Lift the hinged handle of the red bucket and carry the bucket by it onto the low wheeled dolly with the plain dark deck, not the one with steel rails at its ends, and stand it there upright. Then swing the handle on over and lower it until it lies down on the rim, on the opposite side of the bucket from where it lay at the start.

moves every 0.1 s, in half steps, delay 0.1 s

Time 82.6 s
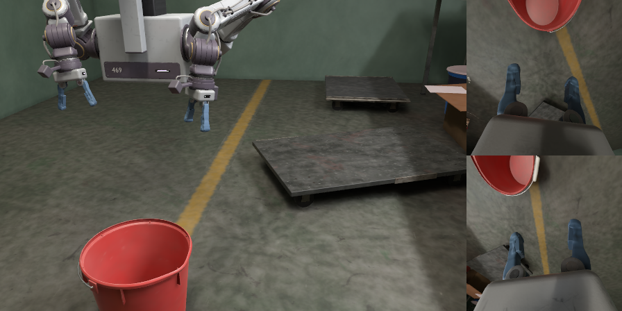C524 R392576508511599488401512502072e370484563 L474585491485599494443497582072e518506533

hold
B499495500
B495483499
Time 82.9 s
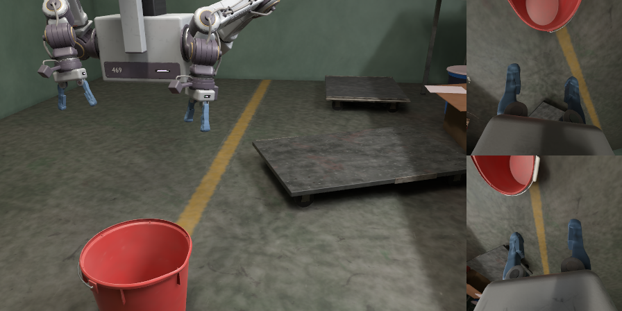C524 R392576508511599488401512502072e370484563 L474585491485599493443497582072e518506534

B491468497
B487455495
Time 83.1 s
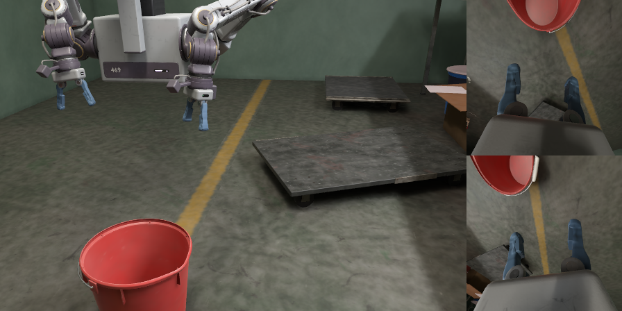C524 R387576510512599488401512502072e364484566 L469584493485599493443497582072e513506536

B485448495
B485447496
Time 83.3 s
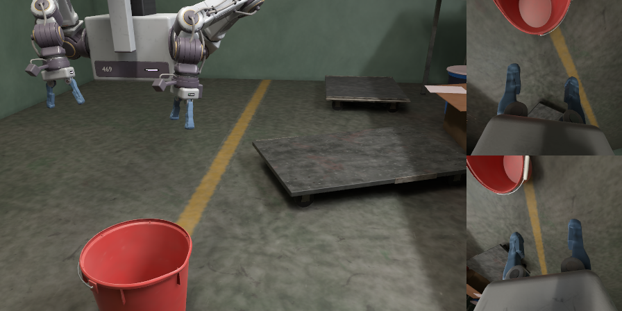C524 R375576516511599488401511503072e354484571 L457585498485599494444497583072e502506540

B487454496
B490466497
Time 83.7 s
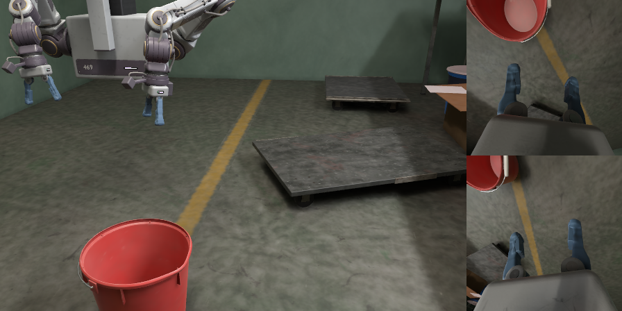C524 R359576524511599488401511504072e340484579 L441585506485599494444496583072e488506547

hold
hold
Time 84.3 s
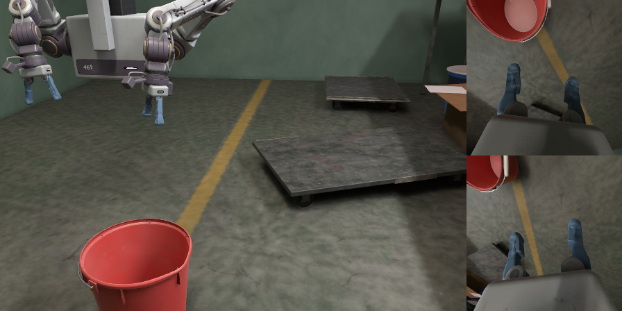C524 R361576523511599488401512504072e341484579 L442585505485599494444497583072e488506546

hold
hold
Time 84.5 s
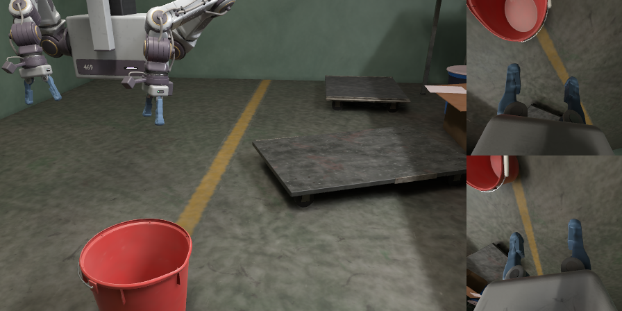C524 R361576523511599488401512504072e341484579 L443585504485599494444497583072e488506546

hold
hold
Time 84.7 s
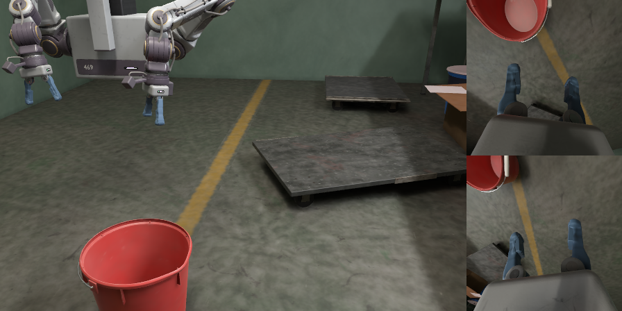C524 R361576523511599488401512504072e341484579 L443585505485599494444497583072e488506546

L499504494498500500500
L492512483494502499500
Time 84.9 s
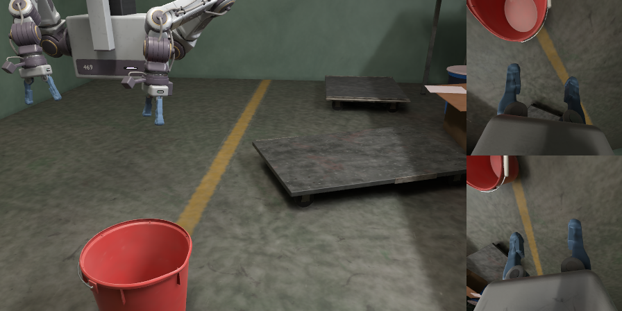C524 R361576523511599488401512504072e341484579 L443585505485599494444497583072e488506546

L481524469485504499500
L467538454479506498500e480520463
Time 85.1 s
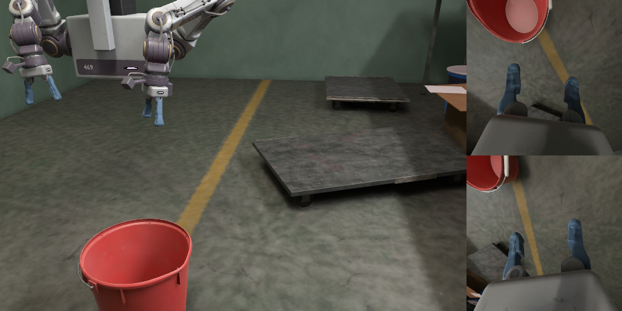C524 R361576523511599488401512504072e341484579 L441587502485598490445500584072e487507545

L454552438469508501500e473532453
L441564427464508504500e469544443
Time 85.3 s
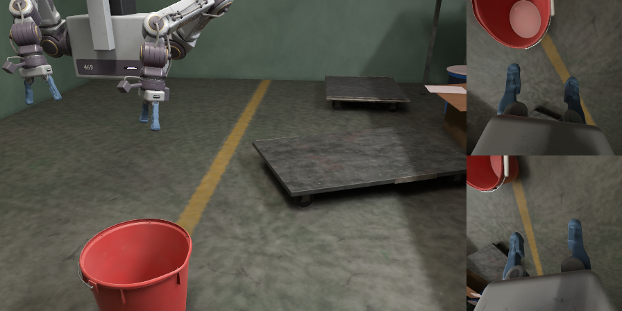C524 R361576523511599488401512504072e341484579 L439590499485598485447505584072e485509542

L424576422457508507500e459556435
L409584422451506511500e454572430
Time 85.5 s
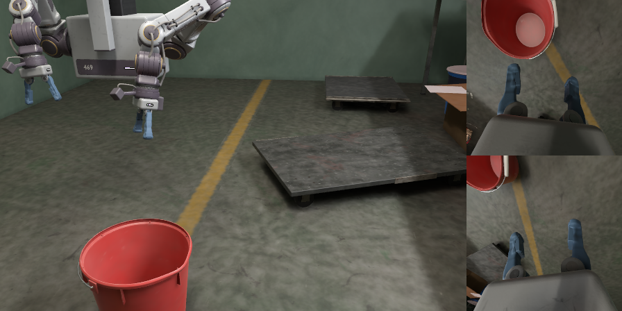C524 R361576523511599488401512504072e341484579 L432597491483595473449515585072e482512537

L394592429448502515500e452590429
L386598439447496522500e451608433
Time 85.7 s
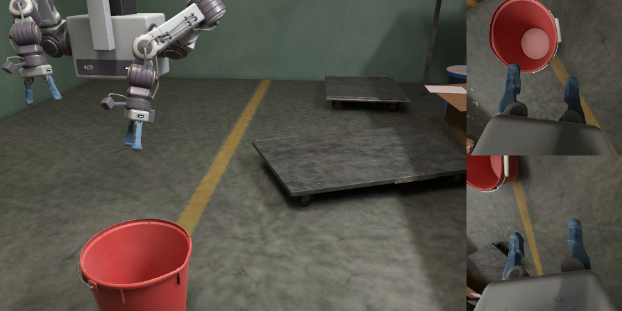C524 R361576523511599488401511504072e341484579 L426602486481591464449522583072e478518531

L386600455448488526500e450622441
L393600470449480528500e448638450
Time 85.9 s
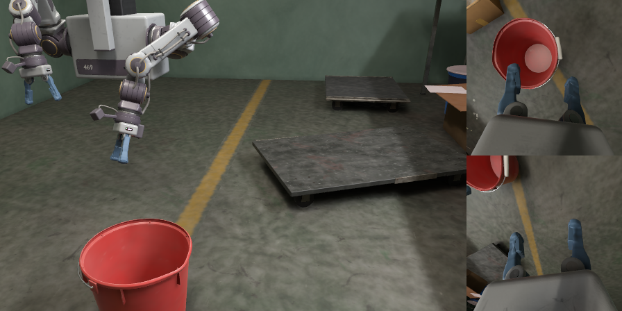C524 R361576523511599488401511504072e341484579 L417610482476585452447530579072e474527526

L410602483449474519500e441646464
L434608488448472505500e434656478
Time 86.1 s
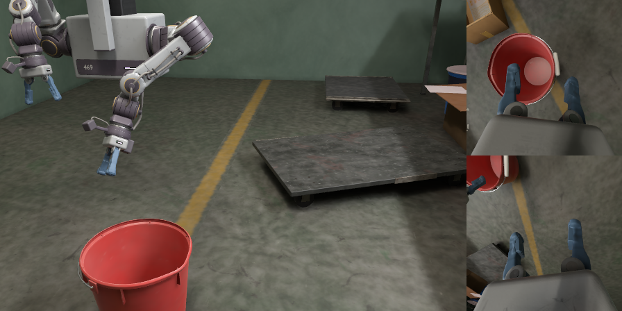C524 R361576523511599488401511504072e341484579 L410618480475576440440536571072e469537522

L458614495448472485500e423660492
L477616507452474467500e416660510
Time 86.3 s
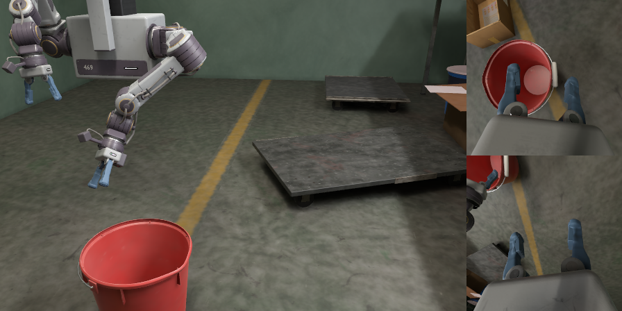C524 R361576523511599488401511504072e341484579 L405629478483565426435549558072e464549521

L491612524458476456500e416650527
L499602543465476452500e421638540
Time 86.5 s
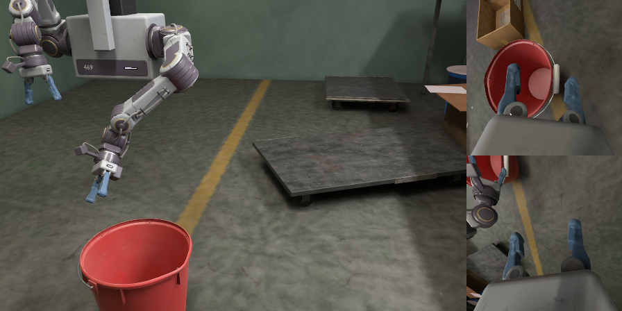C524 R361576523511599488401511504072e341484579 L404637479496558419439563548072e457561522

L505586558471478453500e429620548
L505570562478482456500e437600550
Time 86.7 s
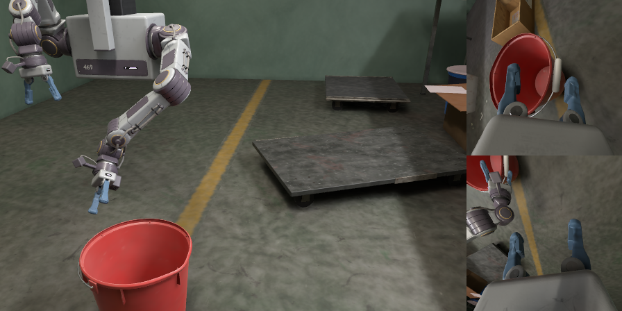C524 R361576523511599488401511504072e341484579 L404642483505553416443571542072e452571525

L507554560483484461500
L506538546489488470500
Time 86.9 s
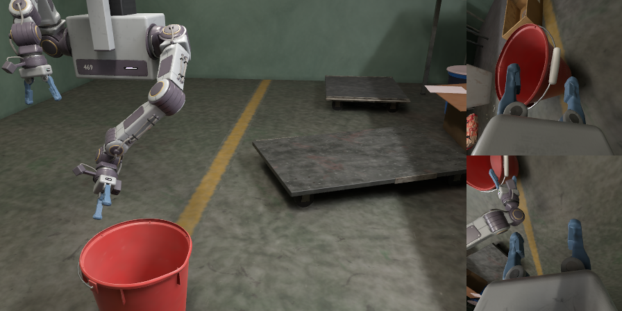C524 R361576523511599488401511504072e341484579 L405647487514548414450579536072e447578529

L505522532493492479500
hold
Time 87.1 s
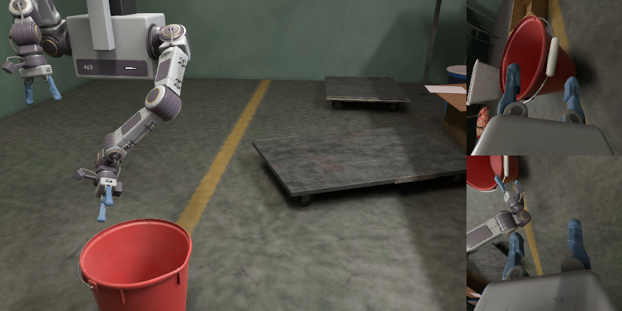C524 R361576523511599488401512504072e341484579 L405650491520545413455583532072e445581531

hold
L500502502
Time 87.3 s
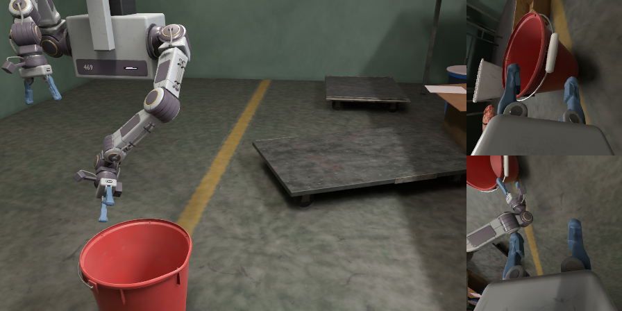C524 R361576523511599488401512504072e341484579 L405650491521544413456584532072e444582532

hold
hold
L503510465502494500500
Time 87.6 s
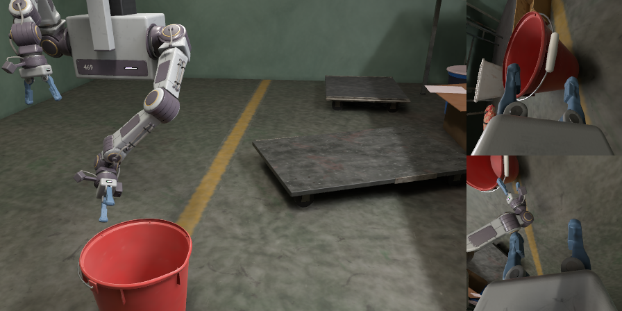C524 R361576523511599488401512504072e341484579 L405650491521544413456584532072e444582532

L506520431502488500500
L513530407
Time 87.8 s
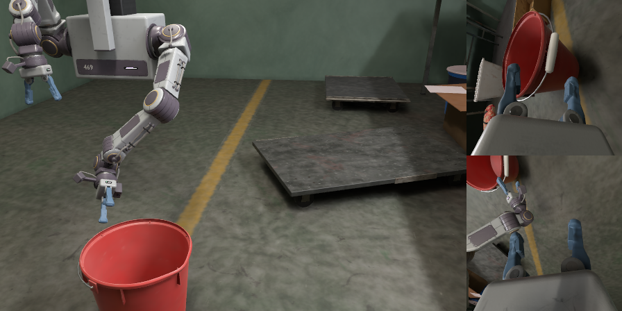C524 R361576523511599488401512504072e341484579 L406652486525544414455584531072e442583533

L516534404500492502500
L517532420
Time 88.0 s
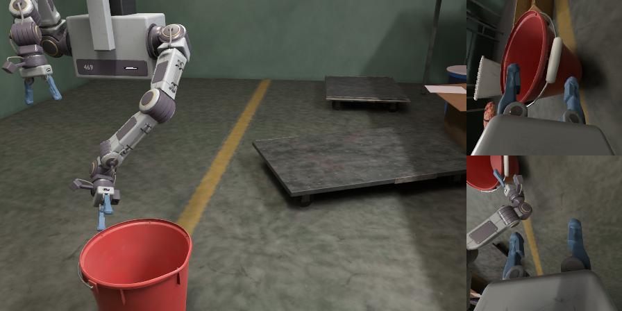C524 R361576523511599488401512504072e341484579 L407654480526544414455584530072e439583534

L516524441
L510506463
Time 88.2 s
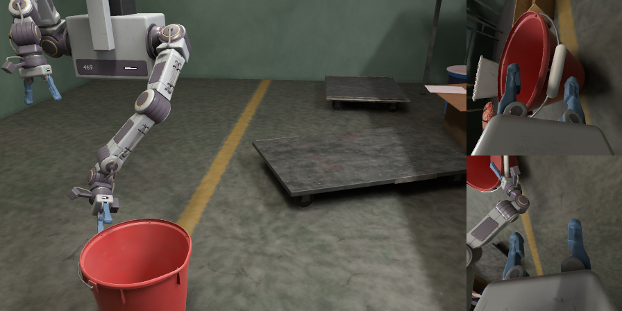C524 R361576523511599488401512504072e341484579 L408656474527545415454584529072e436584535

L506486478500502500500
L501466487498504502500
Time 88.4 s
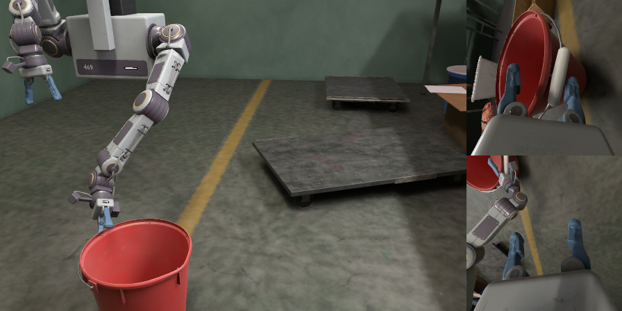C524 R361576523511599488401512504072e341484579 L409656472527545415454584529072e435584535

L500452492499506504462
L507442492500506508500
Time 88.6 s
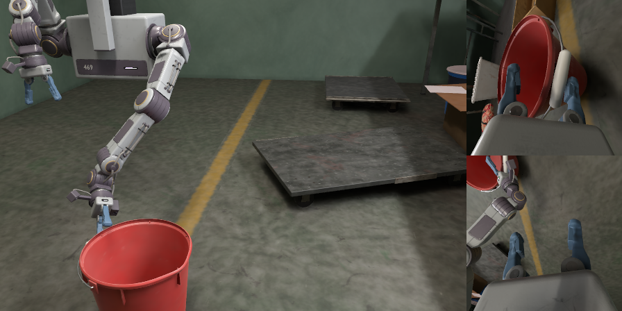C524 R361576523511599488401512504072e341484579 L408652472524545414453583530072e438582532

L512436491503508512500
L519432486504508518500
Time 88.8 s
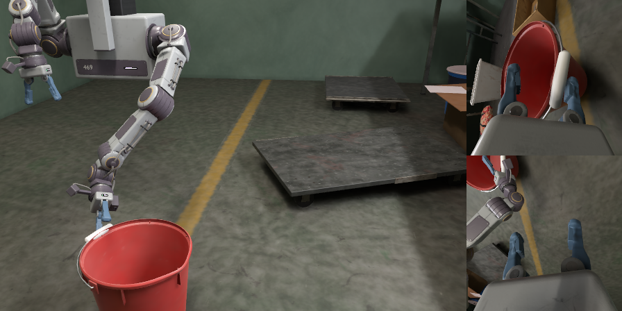C524 R361576523511599488401512504072e341484579 L409648472522546414452582531066e443578529

L525430482507508523500
L532432477510508528500
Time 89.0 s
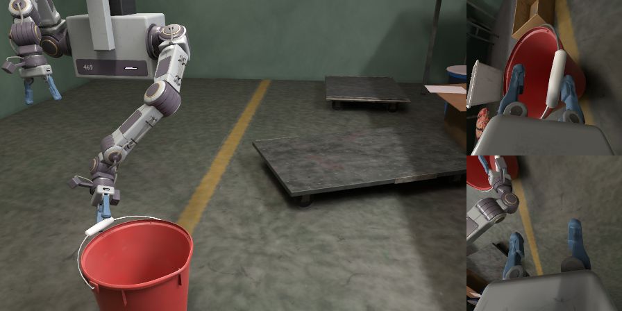C524 R361576523511599488401512504072e341484579 L411642470516549414447577534045e449574527

L539436473514506534500
L545442470517506539500
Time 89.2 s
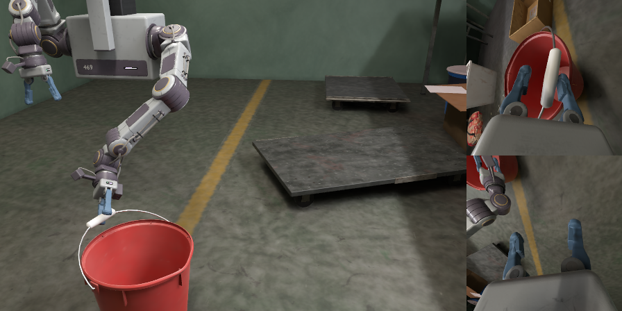C524 R361576523511599488401512504072e341484579 L413638469512552415443573537034e457569525

L549448469520504543466
L550454467524502544500
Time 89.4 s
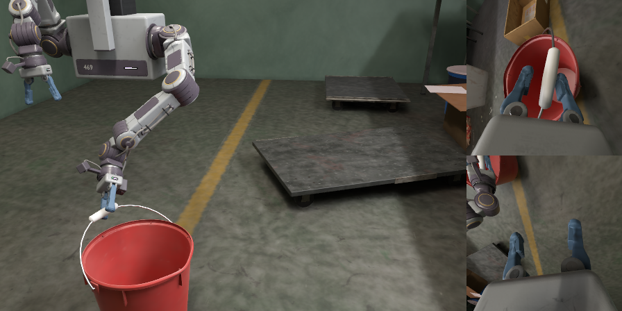C524 R361576523511599488401512504072e341484579 L417633466503558419434562542034e464565524

L550460467526502544500
L548466467526500544500
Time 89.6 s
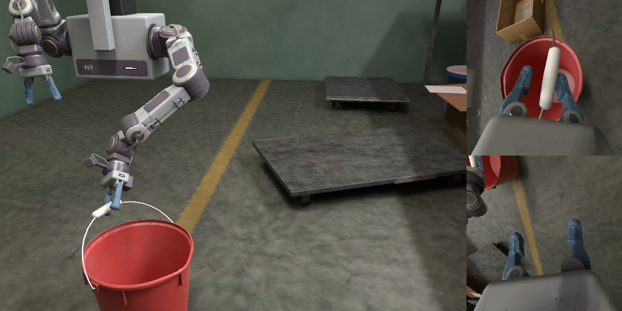C524 R361576523511599488401512504072e341484579 L420631464498562422429554545029e471562525

L549470469528500543500
L549474469528500543500
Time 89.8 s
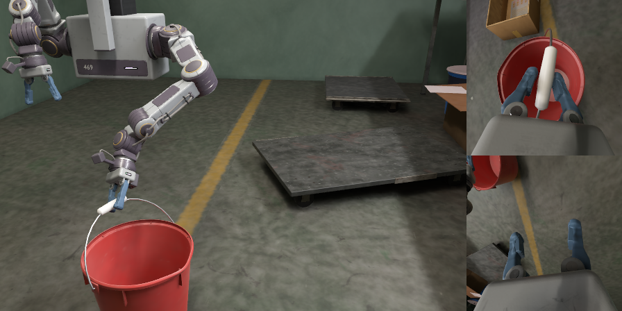C524 R361576523511599488401512504072e341484579 L424629462490567426423542549018e476560527

L549474469528500543500
L547474471525500542500
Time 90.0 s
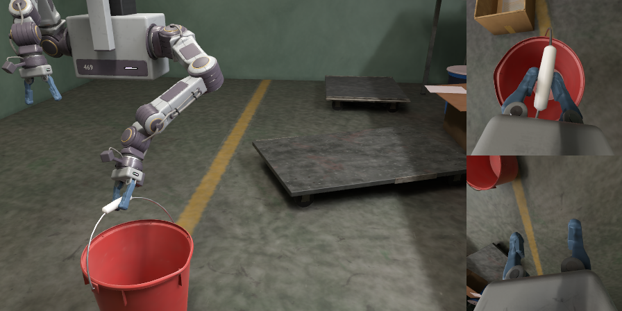C524 R361576523511599488401512504072e341484579 L428627459482571432419529551015e480558529

L543474472523500540500
L540468477520500535500
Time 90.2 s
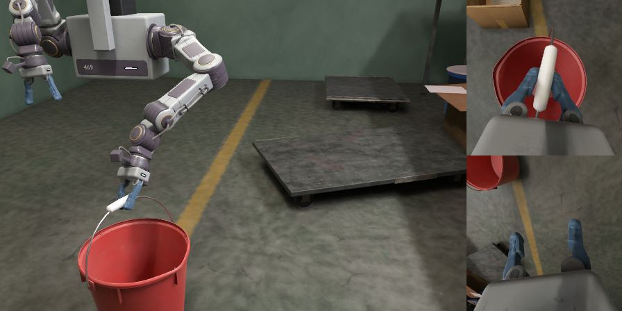C524 R361576523511599488401512504072e341484579 L431625457475573437417517553014e483557530

L535458480517498529500
L527440492513496522500
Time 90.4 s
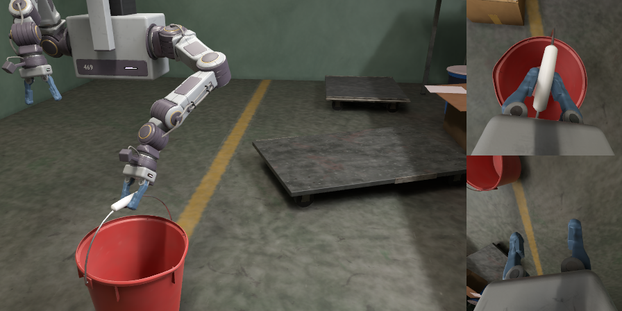C524 R361576523511599488401512504072e341484579 L434623456468574440416507553014e485556531

L521424502509494514500
L516404519504488507500
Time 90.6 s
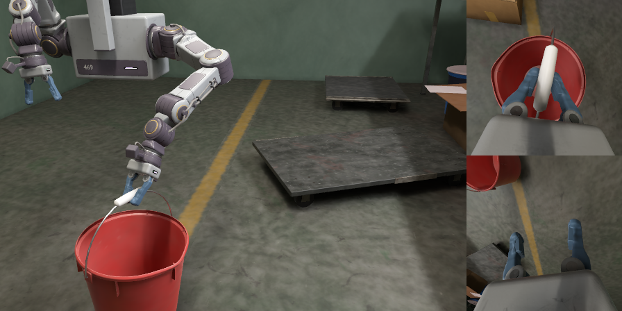C524 R361576523511599488401512504072e341484579 L436616456465574442415500552013e487553532

L515388532500482502500
L516380548500476500500
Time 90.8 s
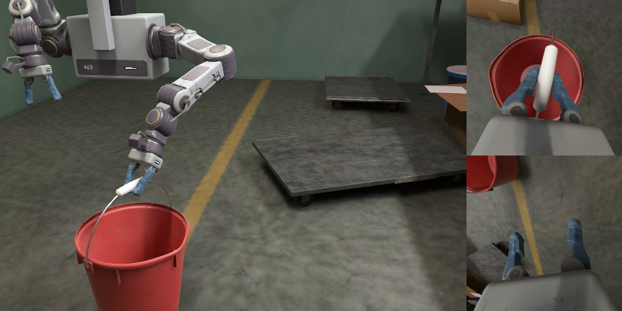C524 R361576523511599488401512504072e341484579 L437608458468574440412500547013e491550534

L519378561500470500500
L524384571500466500500
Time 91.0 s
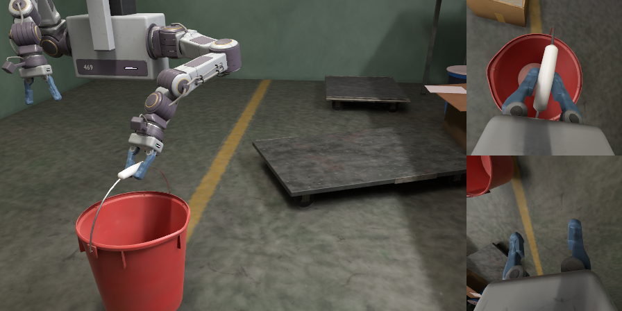C524 R361576523511599488401512504072e341484579 L439598463473574438408499540013e494546536

L527394576500462500500
L526412574500464498500
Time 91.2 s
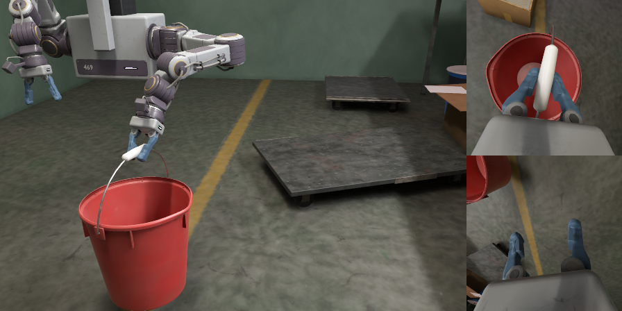C524 R361576523511599488401512504072e341484579 L440592468477574436406499533013e497542539

L522430565500466498500
L519450549500474498500
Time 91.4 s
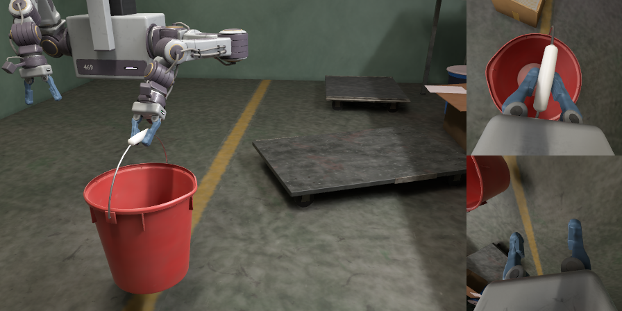C524 R361576523511599488401512504072e341484579 L442586473483574435403499524013e498539541

L514468534500482498500
L508482519500490498500
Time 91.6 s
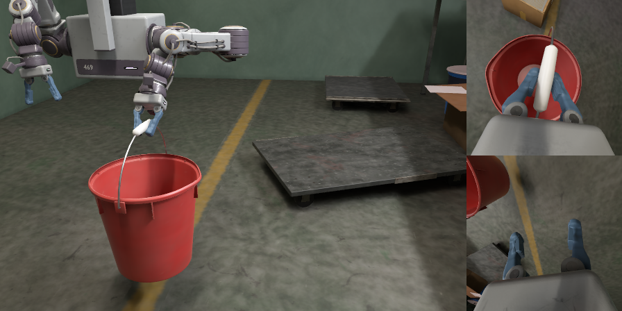C524 R361576523511599488401512504072e341484579 L443583477488574434401499517013e498538541

hold
hold
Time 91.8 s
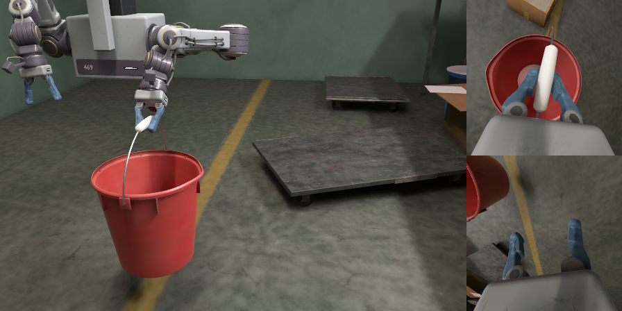C524 R361576523511599488401512504072e341484579 L444582478489574434401500516013e498537541

hold
hold
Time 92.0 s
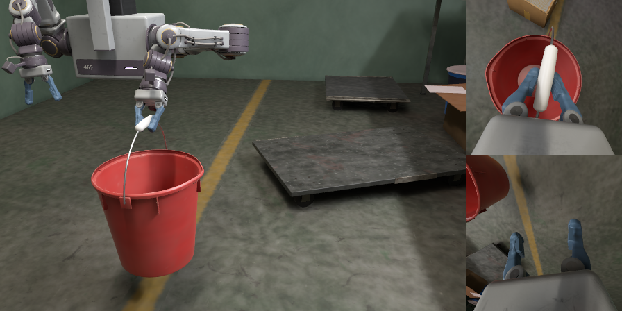C524 R361576523511599488401512504072e341484579 L444582478489574434401500516013e498537541

hold
B498502501
B494505502
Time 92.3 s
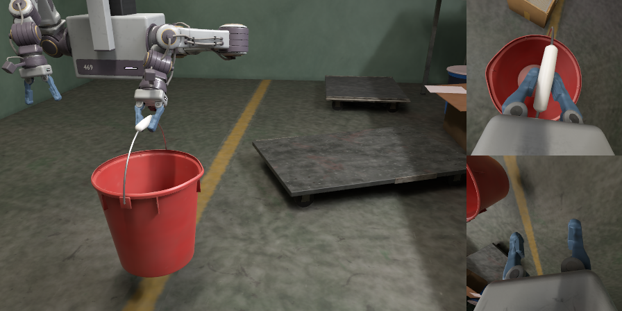C524 R361576523511599488401511504072e341484579 L444582478489574433401500516013e498537541

B489508504
B484512506
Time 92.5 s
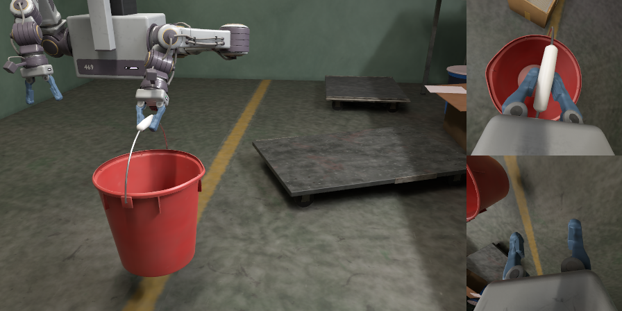C524 R363576524511599488401512504072e343484580 L446582479490574433401500515013e501537543

B479515508
B474519510
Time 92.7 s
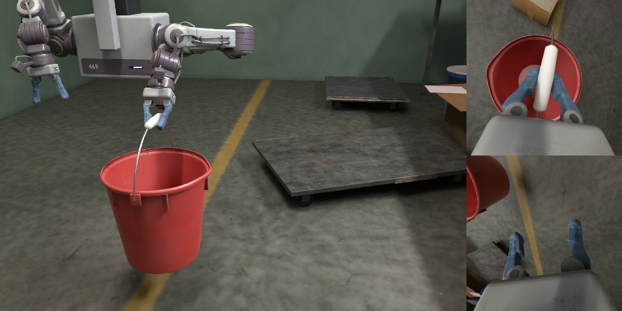C524 R369576529511599488401512502072e347484583 L453582485491574433401500514013e505537548

B470522511
B466525513
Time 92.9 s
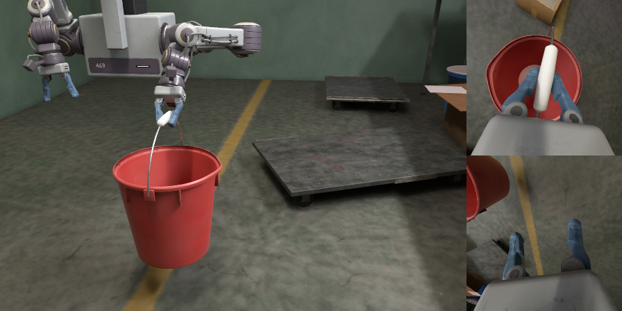C524 R377576534511599488401512501072e353484587 L461582491492574433401500512013e512537554

B462528514
B458530516
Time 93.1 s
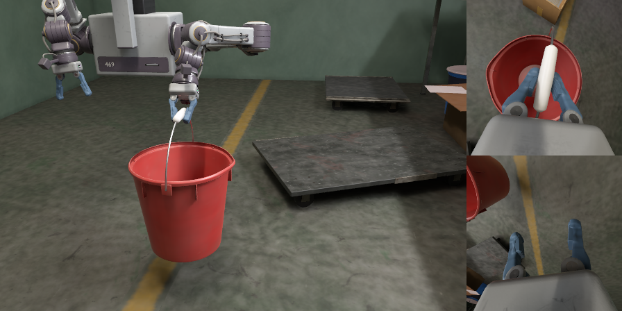C524 R383576538512599488401512499072e360484593 L468582497493574433401500511013e520537563

B455533517
B452535518
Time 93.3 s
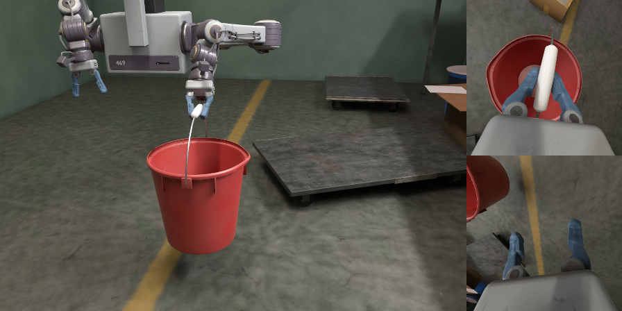C524 R396576547512599489401512496072e369484599 L482582509495574433400500508013e529537574

B449537519
B445539520
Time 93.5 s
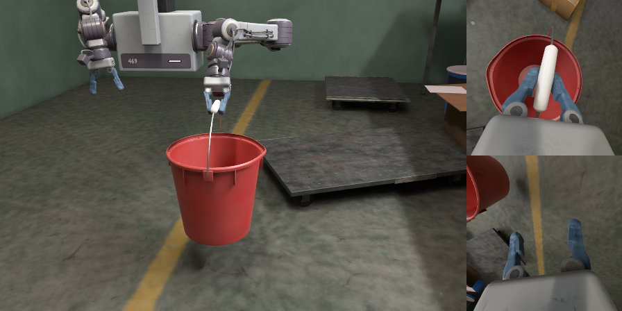C524 R408576556512599489401512493072e379484607 L495582520497574433400500505013e540537586

B443541521
B441542522
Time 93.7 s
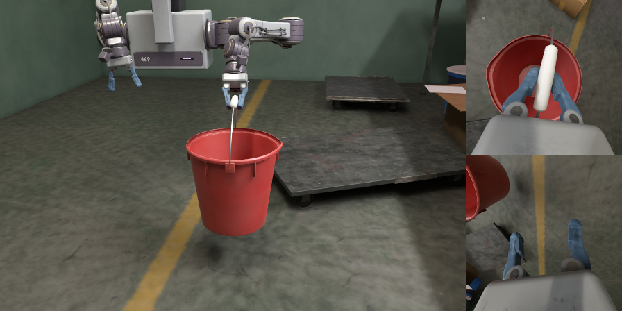C524 R417576564512599489401512491072e390484616 L505582530498574433400500503013e551537600

B440543523
B438544523
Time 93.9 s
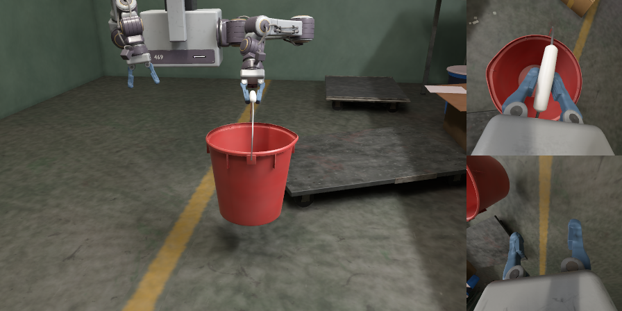C524 R430576575513599490401512488072e401484626 L519582544501574433400500499013e562537615

B437545524
B437545524
